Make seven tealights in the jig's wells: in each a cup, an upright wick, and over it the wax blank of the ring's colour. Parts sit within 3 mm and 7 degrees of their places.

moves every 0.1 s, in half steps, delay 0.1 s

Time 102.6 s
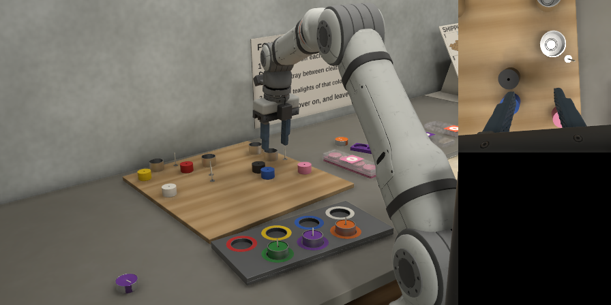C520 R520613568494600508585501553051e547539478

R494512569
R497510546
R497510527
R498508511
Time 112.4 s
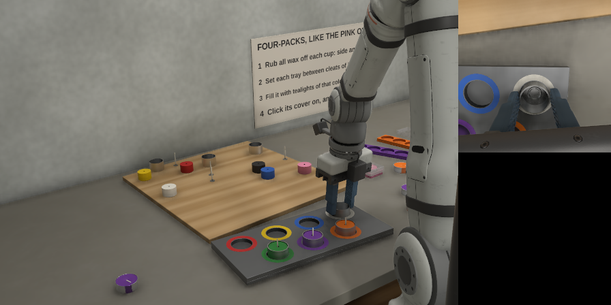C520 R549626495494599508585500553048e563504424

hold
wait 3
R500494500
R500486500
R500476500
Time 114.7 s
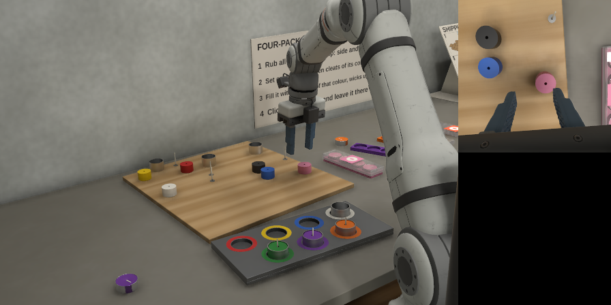C520 R533612558494600508584501554048e554525467

R476506604
R479510590
R483510573
R488510547
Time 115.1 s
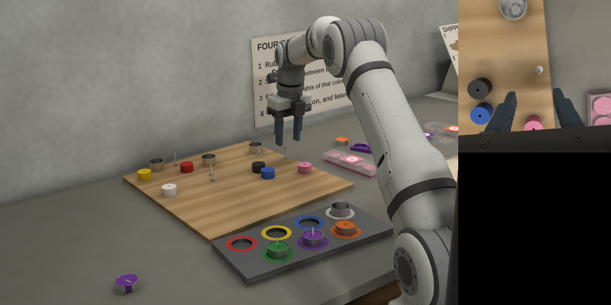C520 R529614576494600508584501554048e551542482

R494510528
R498508511
R500506504
hold
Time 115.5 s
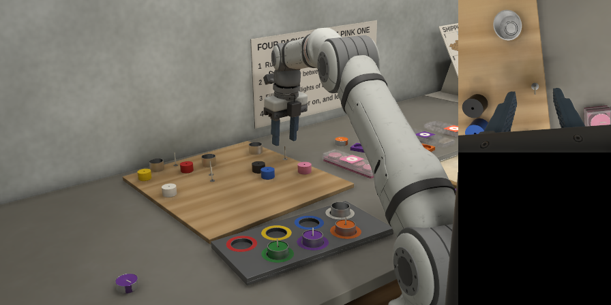C520 R528616580494599508584501554048e550547485

hold
hold
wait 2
R500506500500500500465
R502512499
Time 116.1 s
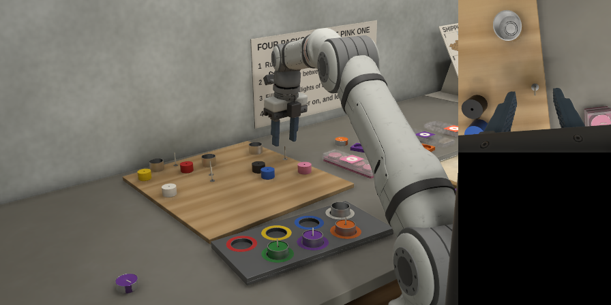C520 R528616580494599508584501554048e550547485

R501518497
R500516500
R500514500
R500510500
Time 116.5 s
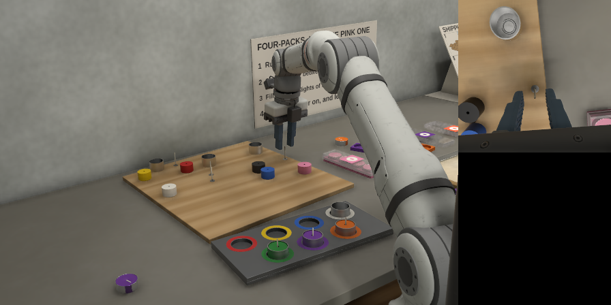C520 R528620580494599508584501554024e550547486

hold
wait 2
R500500500500502500497
hold
hold
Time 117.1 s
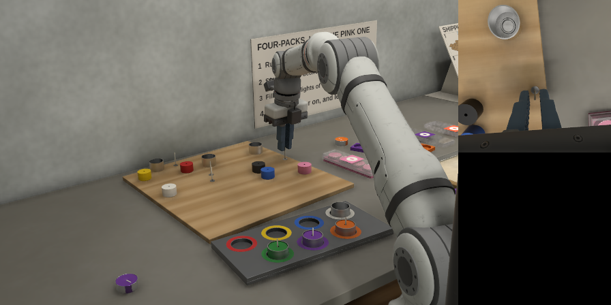C520 R528621580494599508585501553013e550548486

hold
R500498500501500502497
hold
R502498499500500500497
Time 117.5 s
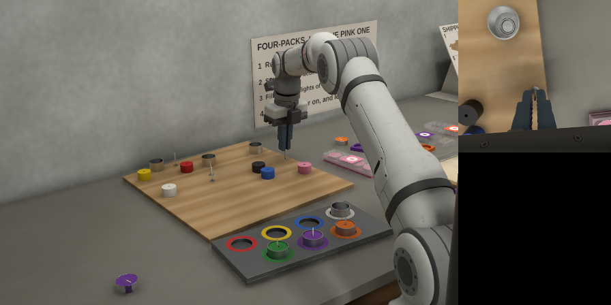C520 R528621580494599508585501553004e550548486

hold
R500498500
R500492500
R500480500
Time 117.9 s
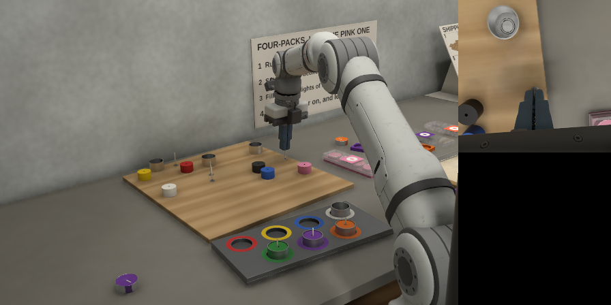C520 R528620580494599508585501553001e550547486

R500470500500500500507
R500462496
R502458493
R505456479
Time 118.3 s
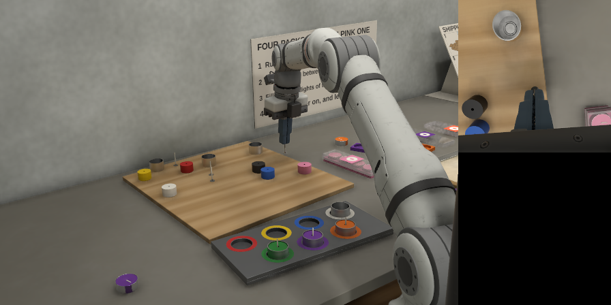C520 R528615580494599508585501553001e550546485

R510458460500500500507
R515464434
R520472413
R525482398
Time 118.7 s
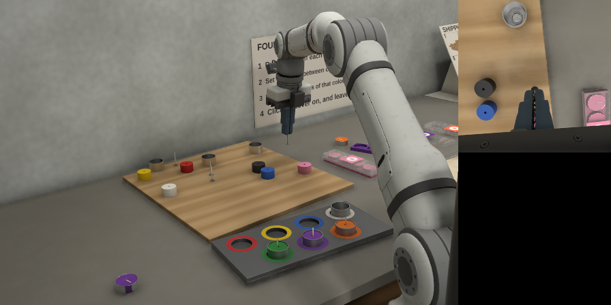C520 R530606570494599509585501553002e553531473

R528492388
R527498387
R526500385
R526500385
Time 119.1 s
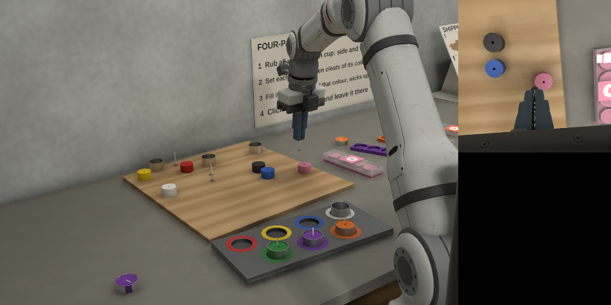C520 R535605550494599509585501553002e556519459

R526500385
R526502385
R526504385
R527510387
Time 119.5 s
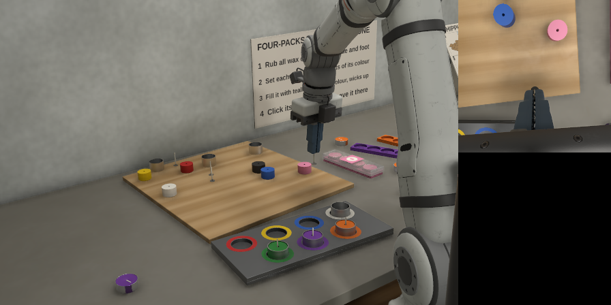C520 R541605527494599509585501553002e560508439

R526516389
R524520401
R521522415
R515524438
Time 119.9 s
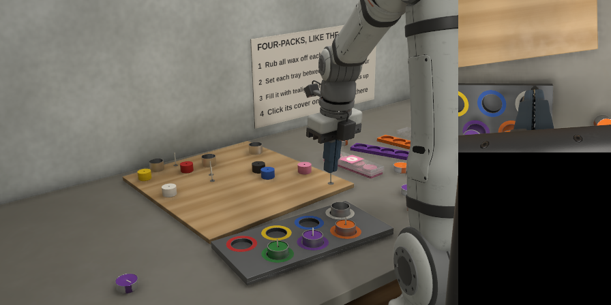C520 R546608504494599509585501553002e564503421

R509522462
R504518481
R502512493
R500508500
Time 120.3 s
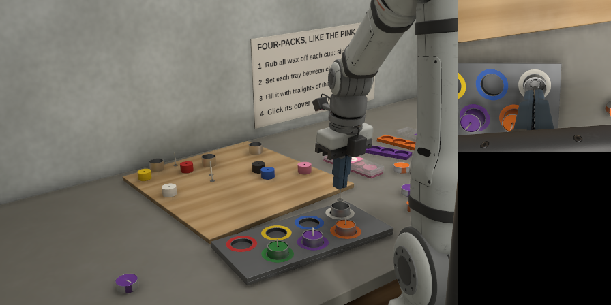C520 R549613494494599508585501553002e565502415

hold
hold
hold
R500504500
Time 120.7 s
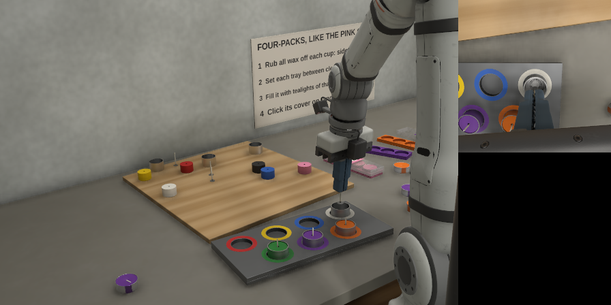C520 R549614495494599508585501553002e565502416

R500510500
R500516500
R500518500
R500520500
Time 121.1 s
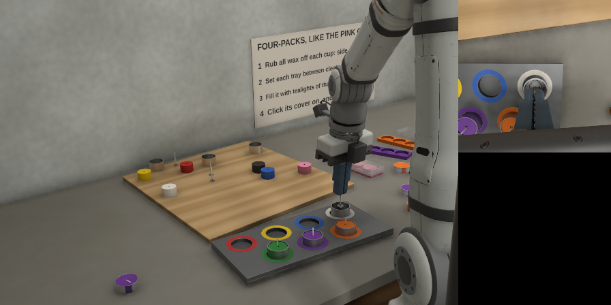C520 R549616495494599508585501553002e564502417

R500520500
R500516500
R500514500
R500510500
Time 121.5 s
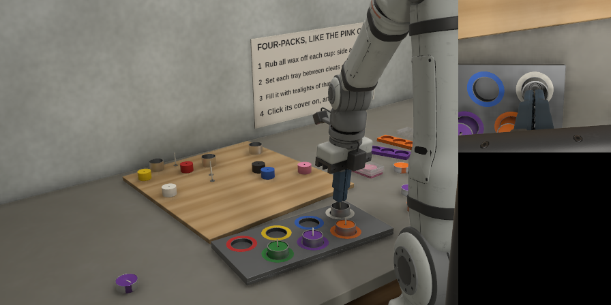C520 R549620495494599508585501553002e564503420

R500506500
R500502500
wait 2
R500500500500500500514
hold
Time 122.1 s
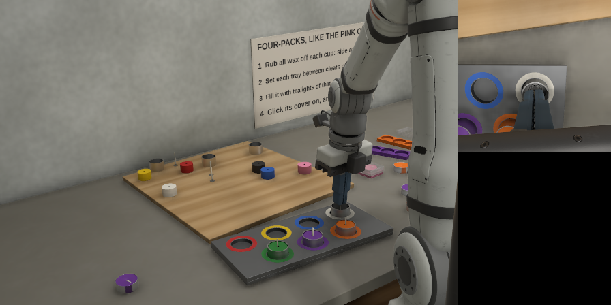C520 R549621495494599508585501553002e564503421

hold
hold
hold
hold
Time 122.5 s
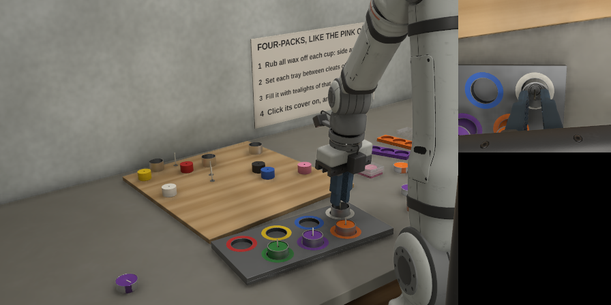C520 R549621495494599508585501553016e564503421

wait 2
R500494500500500500531
R500488500
R500478500
R500472500
R493470503
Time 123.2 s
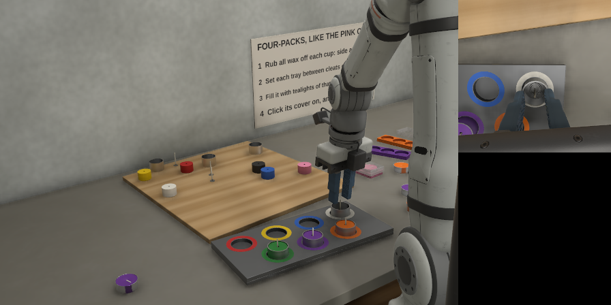C520 R549619495494599508585501553031e564503419

R481472507
R461480515
R440486523497500499500
R420494531
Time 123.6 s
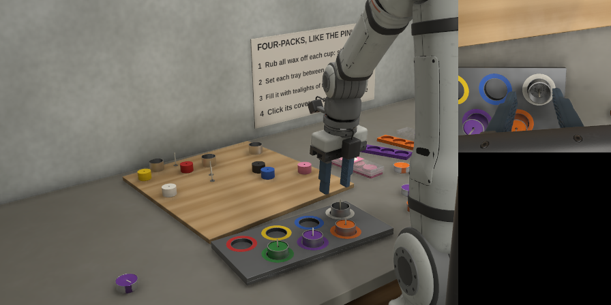C520 R545613496494599508585501553047e564502417

R406498539497500499500
R396500542497500499500
R393500544497500499500
R393500544497498499500
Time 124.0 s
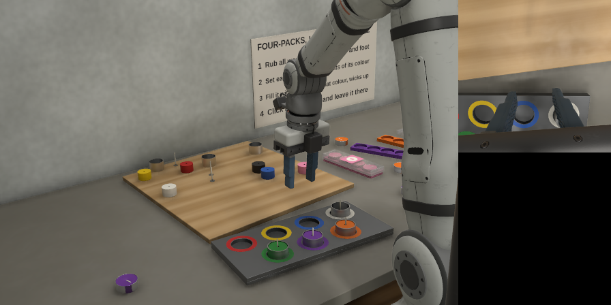C520 R526613503496600506585501552047e557505427

R392500542497498499500
R392500542497500499500
R394500541
R394500543498500501500
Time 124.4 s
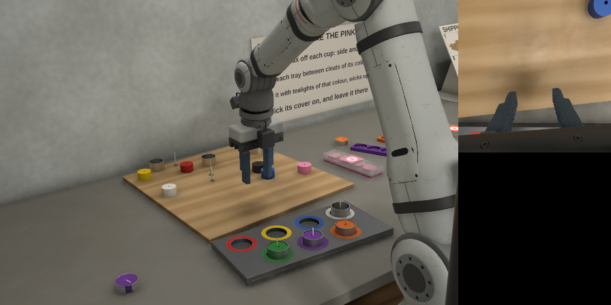C520 R504613512497600504585500553047e546510439

R394500543497500499500
R393500544497500499500
R393500544497500499500
R396502542
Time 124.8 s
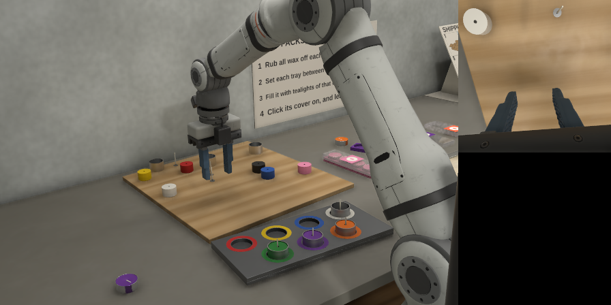C520 R482612521499600502585500553047e533520450

R400508541497500499500
R412510534
R429512527
R455512517
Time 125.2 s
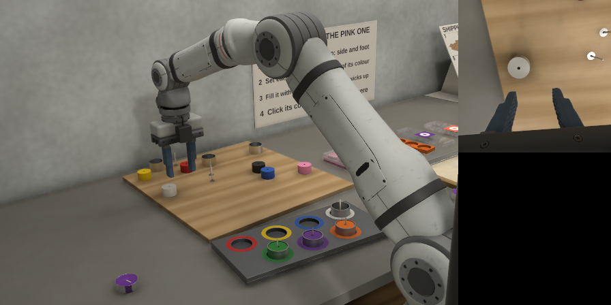C520 R461614529500600500585500553047e519534460

R475512512
R490510506
hold
hold
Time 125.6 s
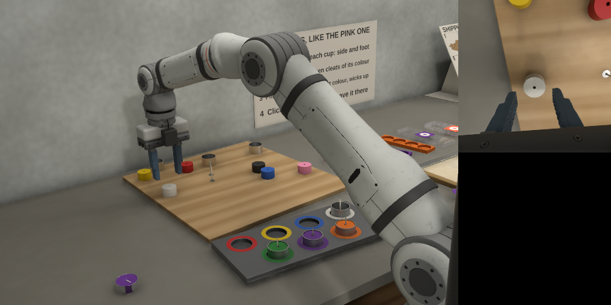C520 R454616532500600500585500553047e515541463

R500500500
hold
hold
R502506499498500501495
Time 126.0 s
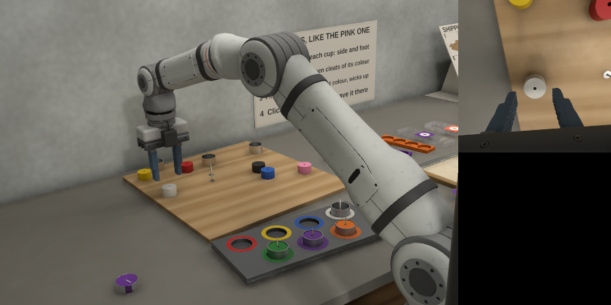C520 R454616532500600500585500553047e515541463

R502514499
R500522500
R500522500
R500522500
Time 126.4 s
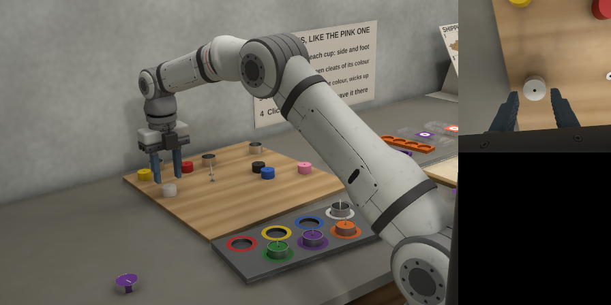C520 R454620532499600499585501553042e514542464

R502520499
R500514500
R500508500
R500504500
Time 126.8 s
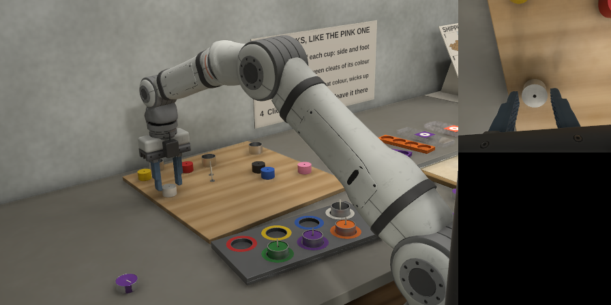C520 R454623532499600499585501553042e514542464

hold
hold
hold
R499500498499500498497
hold
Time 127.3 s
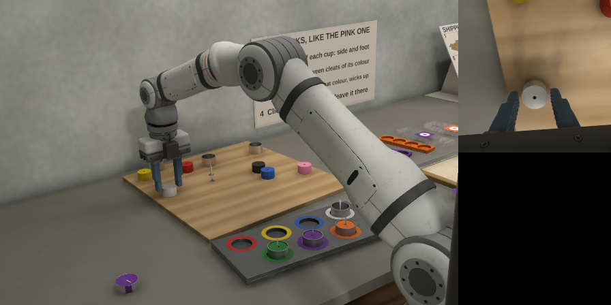C520 R454624532499600499585501553042e514543465

R500500500
R500498500501500502497
hold
R502498499500500500497
